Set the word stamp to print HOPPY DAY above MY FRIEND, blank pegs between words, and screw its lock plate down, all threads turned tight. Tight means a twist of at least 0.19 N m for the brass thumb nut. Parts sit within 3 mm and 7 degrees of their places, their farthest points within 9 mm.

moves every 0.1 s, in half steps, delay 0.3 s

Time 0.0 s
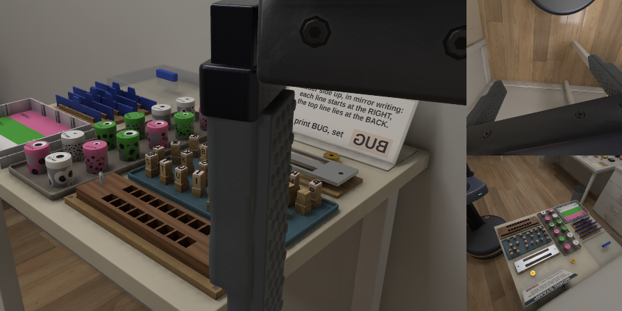C525 R517530270501600500406501535110e447437238

hold
B502502500
B507506500
B514512500
B522518500
B529523500
B534528501
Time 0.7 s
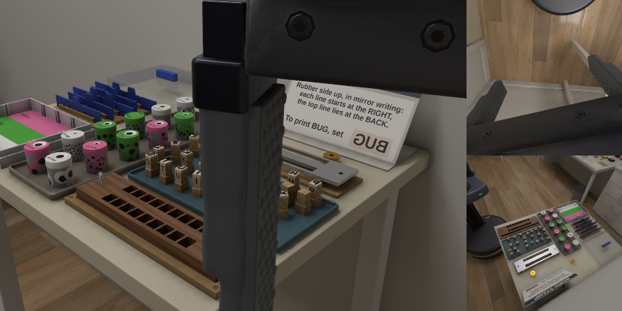C525 R516530272501600500406501535110e446437239

B539533501
B543536500
B547539500
B550542501
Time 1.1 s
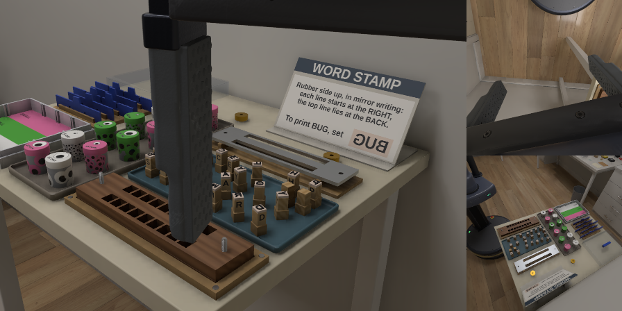C525 R510530289501600500406501535110e441437254

B551543501
B552543500
B552544500
B551543501
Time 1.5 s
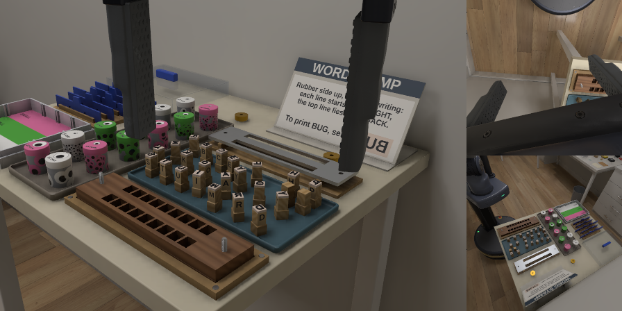C525 R500530315501600500406501535110e432437279

B549541501
B546538500
B541534500
B536530501
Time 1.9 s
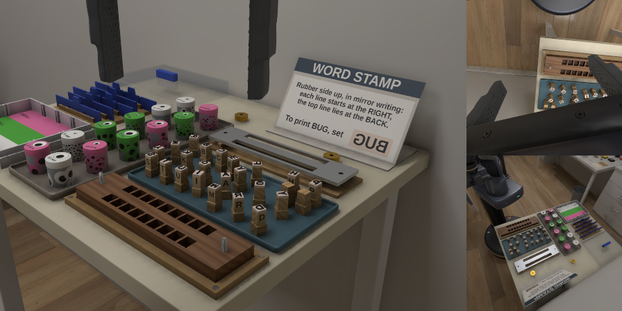C525 R490530343501600500406501534110e421437307

B531525501
B525520500
B518515500
B511510500
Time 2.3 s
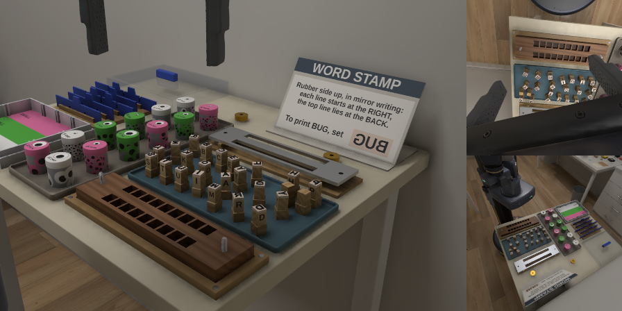C525 R482530365501600500406501534110e413437330

hold
hold
hold
hold
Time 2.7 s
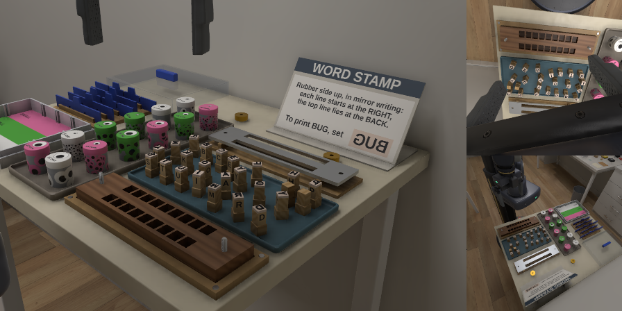C525 R479530374501600500406501534110e409437340

hold
R512502508500502500460
R530510517500504500460
R559536532500510500460
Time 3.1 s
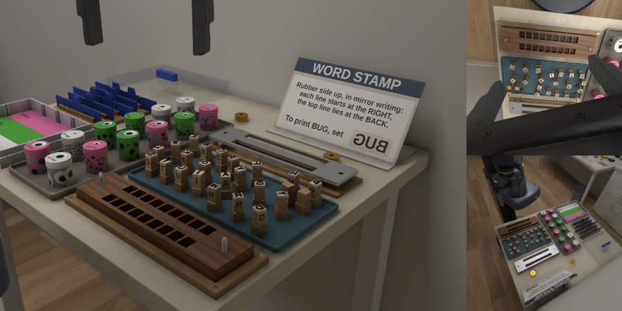C525 R479530373501600500406501534110e409437340

R583564546500514500460
R595582553500516500460
R598586554500516500460
R599590558500516500460
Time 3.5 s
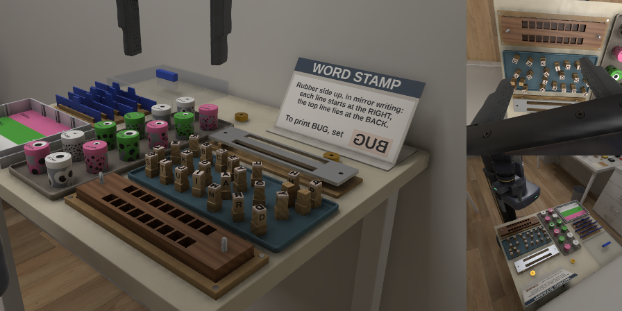C525 R488535379501600500408501539085e418437344

R596590555502516499460
R584590547502514499464
R565586536502510499500
R539568522501506497500
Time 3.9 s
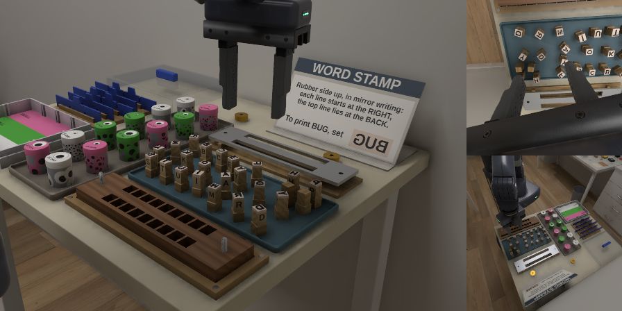C525 R510555391499600499414500550049e445445359

R515546509
R501520502
R497506499500500500500
hold
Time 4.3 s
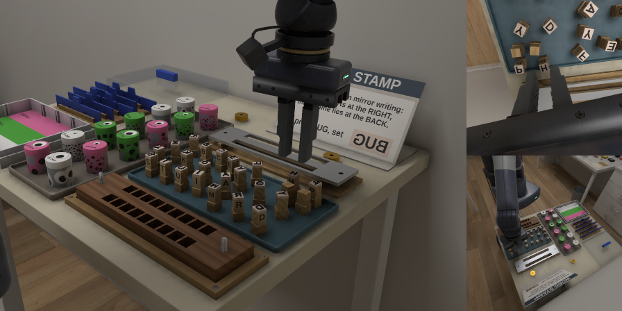C525 R522572397500600500417500556018e464458368

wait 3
R499498498
hold
hold
R497514499
R497528499
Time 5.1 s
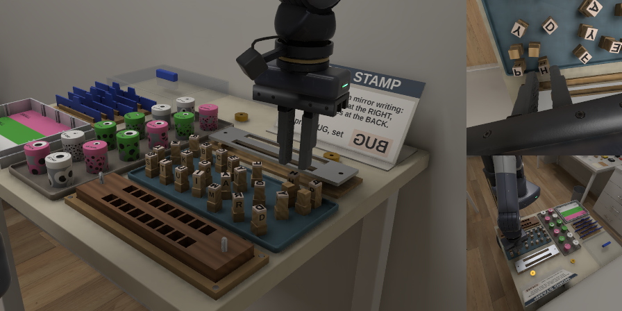C525 R522573397500600500417500556018e465459369

R499532498
R499526498
R497514499
hold
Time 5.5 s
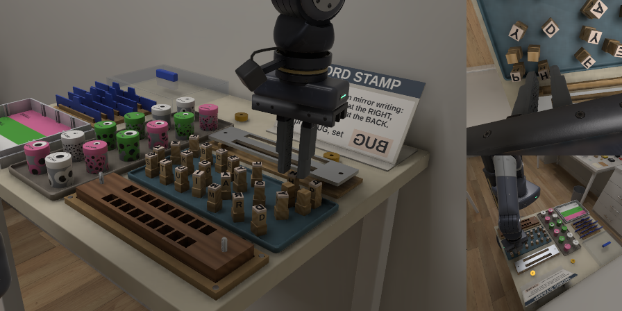C525 R522578397500600500417500556018e466461369

hold
R499500498
R499500498500500500491
hold
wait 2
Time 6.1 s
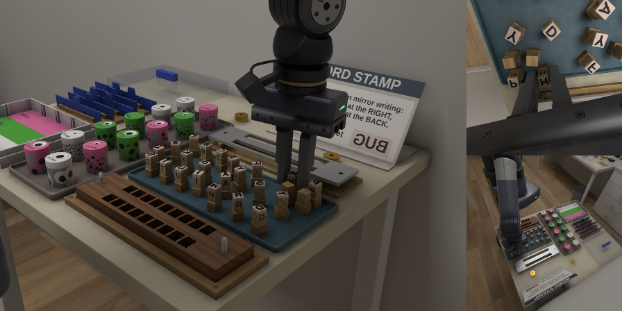C525 R522580397500600500417500556018e468462370

R500494500
R500468500
R497440499
R491440489
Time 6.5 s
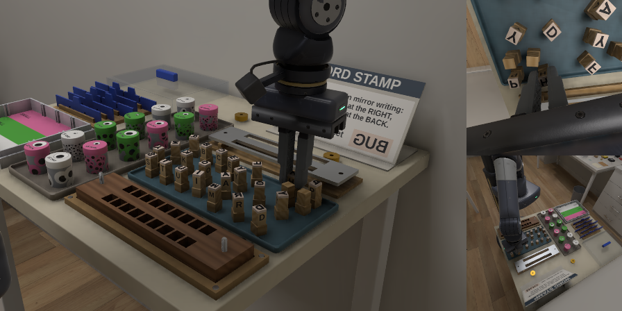C525 R522580397500600500417500556011e468462370

R479452479500502500500
R459472455500508500500
R439488435500510500500
R430496424500512500500
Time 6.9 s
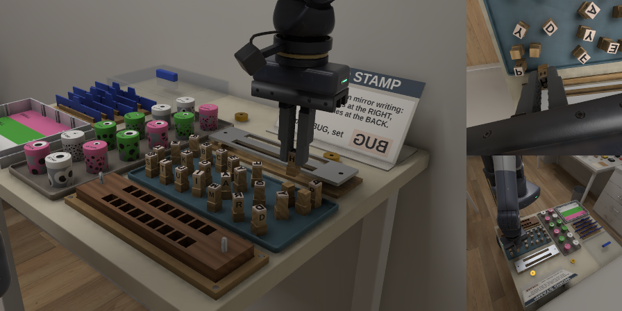C525 R521571396500600500417500556011e463458367

R427498423500512500500
R427500423500512500500
R432502428500510500500
R452506449498506501500
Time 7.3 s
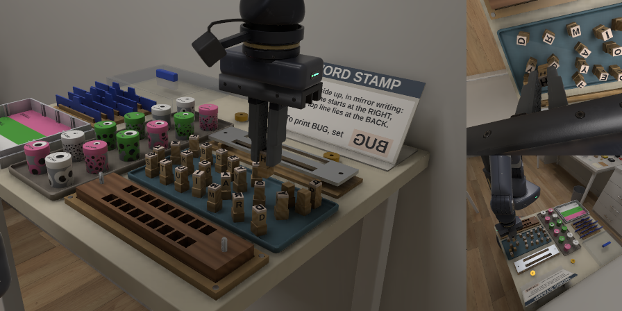C525 R509567384500600500421500561011e454449360

R473508471498504501500
R490506487
hold
hold
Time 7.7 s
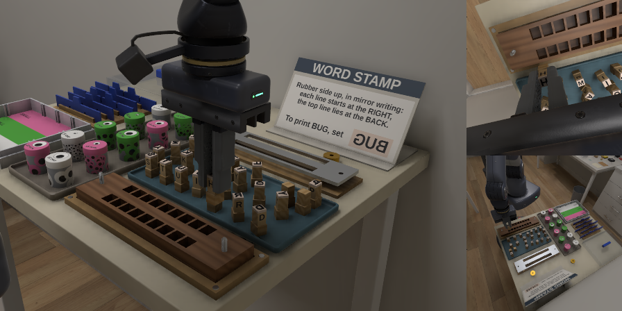C525 R495568369500600500426500567011e445444352

hold
hold
hold
R501500502
hold
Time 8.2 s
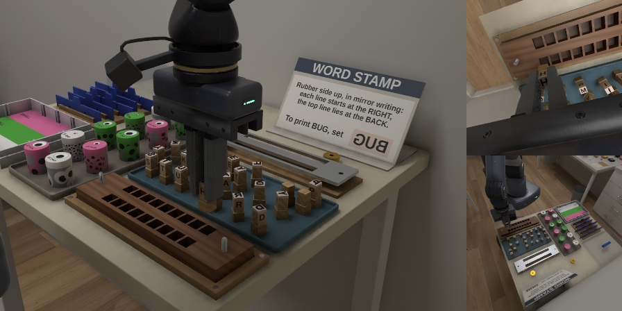C525 R494569368500600500426500568011e444443352

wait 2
R497516499
R497532499
R500530500
R500520500
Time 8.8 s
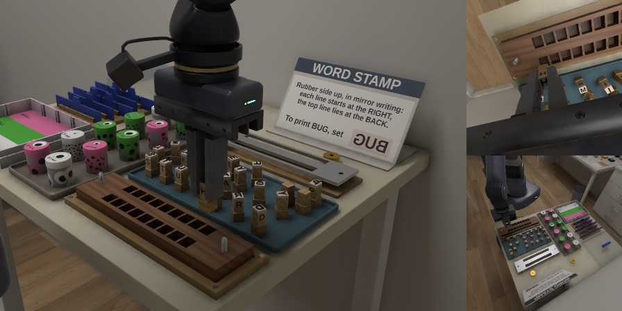C525 R494569368500600500426500568011e445444352

R500514500
R500510500
R500510500
R499512498
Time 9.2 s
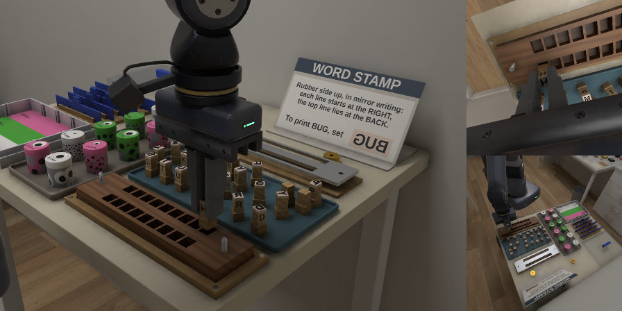C525 R494575368500600500426500568011e449446354

R499514498
R500512500
R500508500
hold
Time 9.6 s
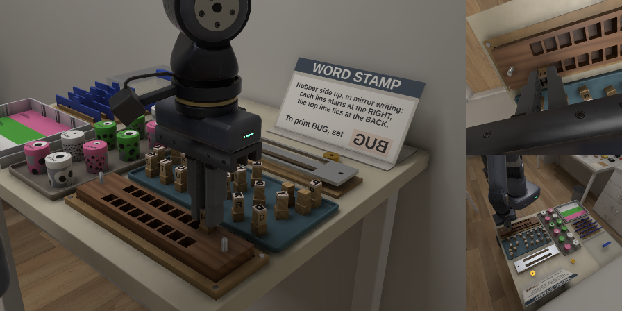C525 R494577368500600500426500568011e452447354

hold
R498500501500500500508
hold
hold
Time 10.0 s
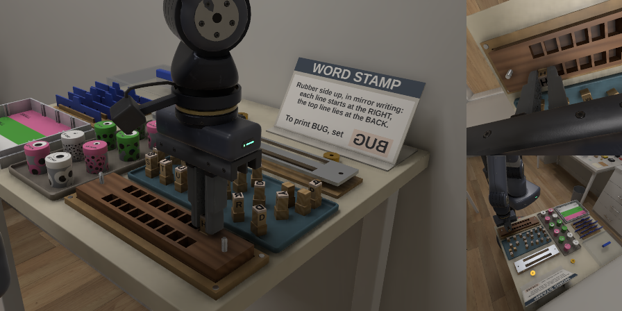C525 R494579368500600500426500568011e453448355

hold
R500488500
R500466500
R500458504
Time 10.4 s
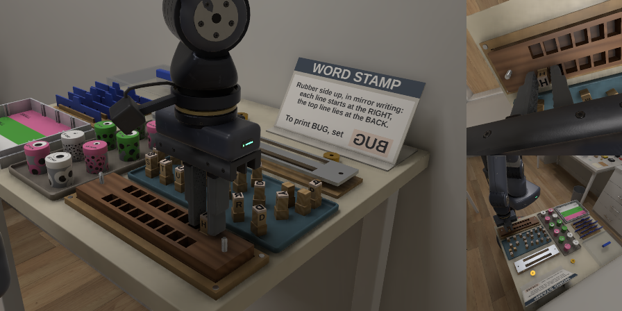C525 R494579368500600500426500568019e453448355

R498468514
R498482538
R496492568500498500500
R493498589
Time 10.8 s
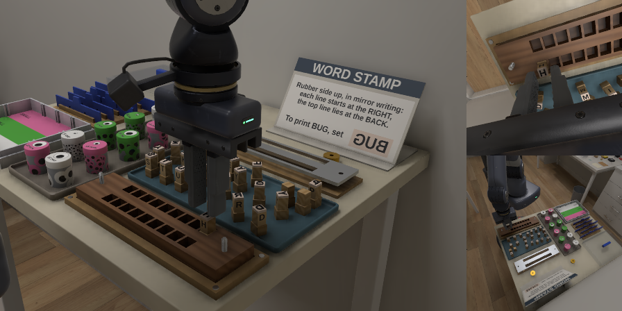C525 R494573369500600500426500568019e448445353

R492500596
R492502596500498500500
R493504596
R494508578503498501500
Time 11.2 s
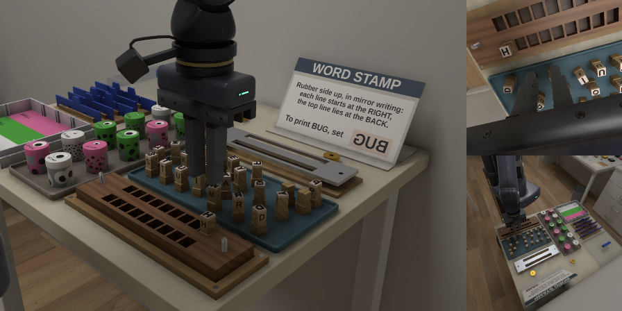C525 R493571385500600500426501567019e447446359

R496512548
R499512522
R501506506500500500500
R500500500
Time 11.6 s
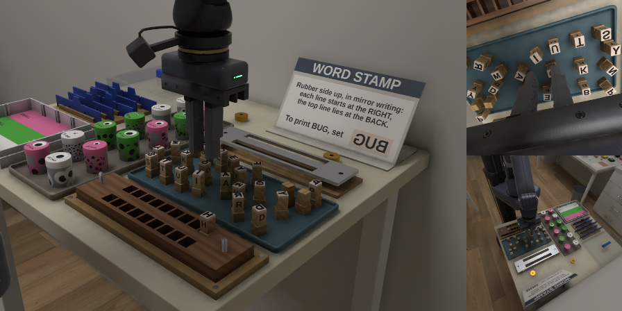C525 R492572403500600500425500566019e448449369

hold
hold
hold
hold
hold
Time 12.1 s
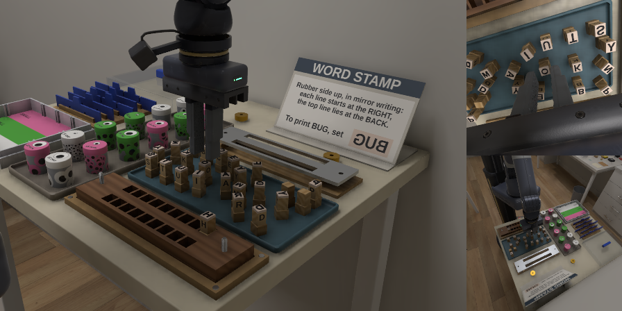C525 R492574405500600500425500566019e449450371

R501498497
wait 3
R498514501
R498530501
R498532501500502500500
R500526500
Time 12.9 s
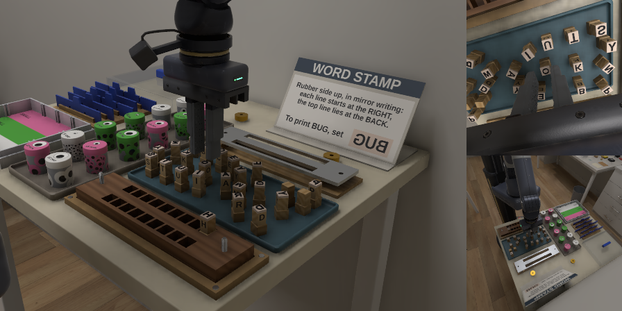C525 R492574405500600500425500566019e449450371

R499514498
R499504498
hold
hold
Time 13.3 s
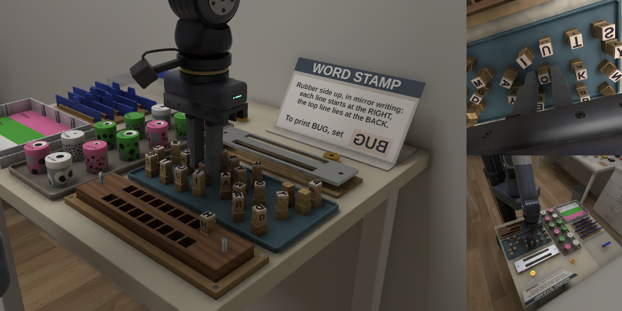C525 R492580405500600500425500566019e452453374

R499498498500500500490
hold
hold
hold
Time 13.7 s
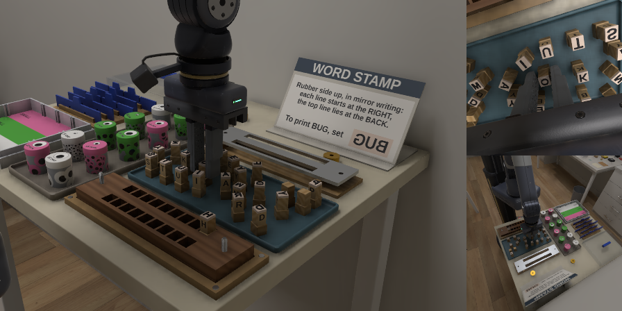C525 R492581405500600500425500566019e453454374

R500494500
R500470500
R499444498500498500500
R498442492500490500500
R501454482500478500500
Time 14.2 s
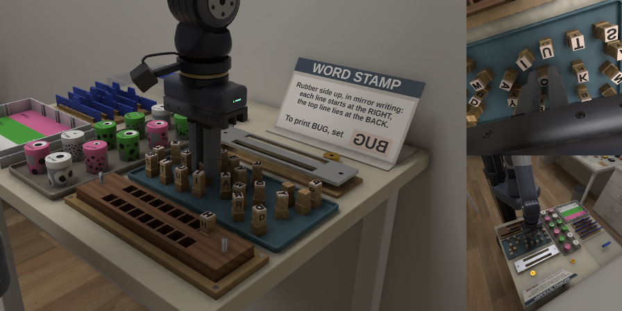C525 R492580405500600500425500566012e452453374

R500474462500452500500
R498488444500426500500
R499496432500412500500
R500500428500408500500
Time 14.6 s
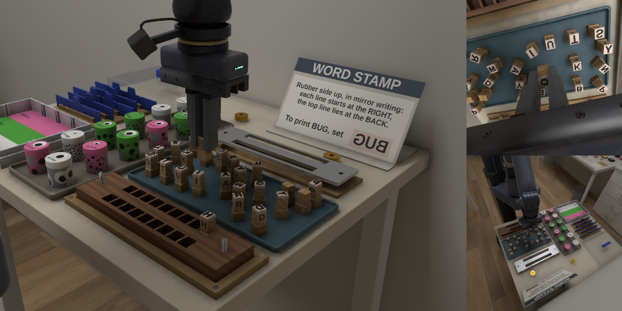C525 R492569403500600500420500560012e446448368

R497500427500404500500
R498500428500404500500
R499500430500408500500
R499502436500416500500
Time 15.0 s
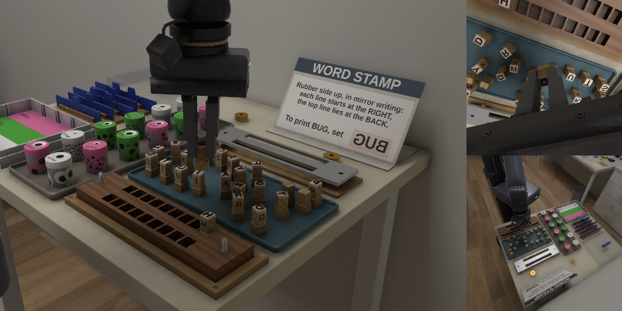C525 R492568389500600500400500501012e444445361

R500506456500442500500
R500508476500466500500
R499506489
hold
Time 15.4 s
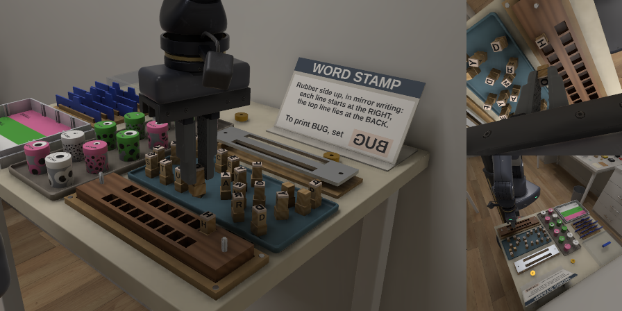C525 R491568374500600500422500438012e443443354

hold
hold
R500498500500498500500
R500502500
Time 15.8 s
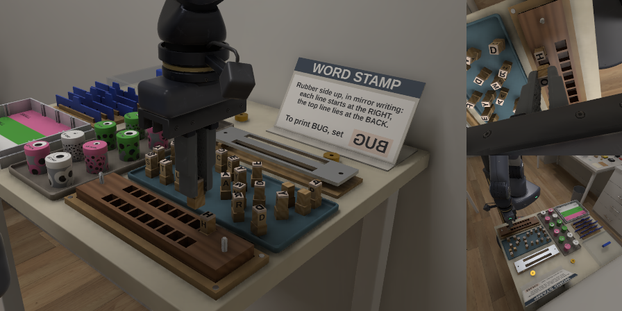C525 R491569371500600500432500427012e443443353

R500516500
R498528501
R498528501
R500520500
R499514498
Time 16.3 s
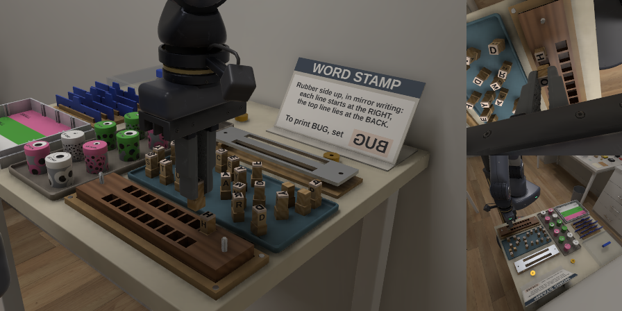C525 R491571371500600500433500426012e444444354

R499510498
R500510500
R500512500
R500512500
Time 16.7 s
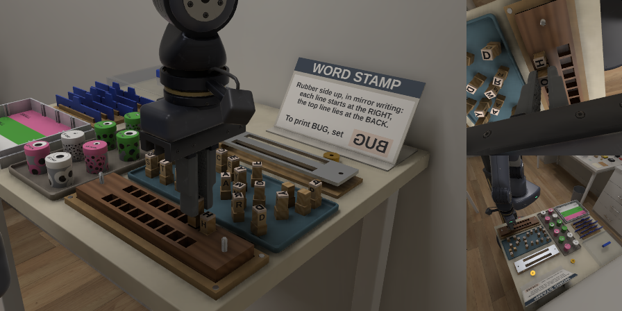C525 R491576371500600500433500426012e449446355

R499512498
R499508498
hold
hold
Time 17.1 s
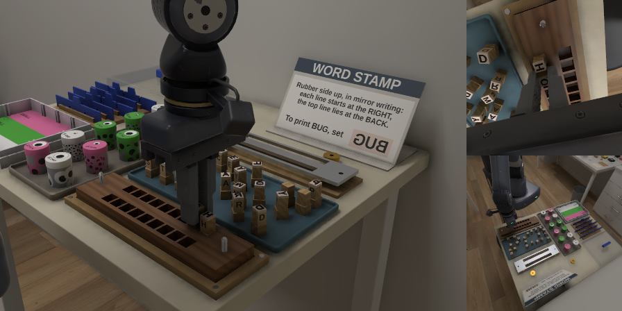C525 R491578371500600500433500426012e451447356

R498500501500502500510
R498500501500502500507
R500500500
hold
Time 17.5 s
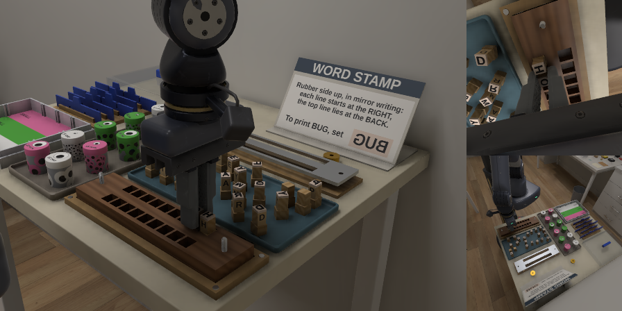C525 R491579371500600500432500426013e452447356

R500488500
R500466500
R500456504500502500500
R498466514500506500500
R495482537498518501500
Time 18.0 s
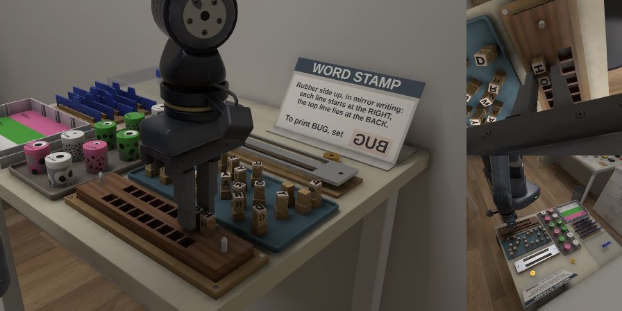C525 R491578371500600500432500427019e451447356

R495492566498534501500
R492498587500544500500
R492500596500548500500
R490502597500550500500
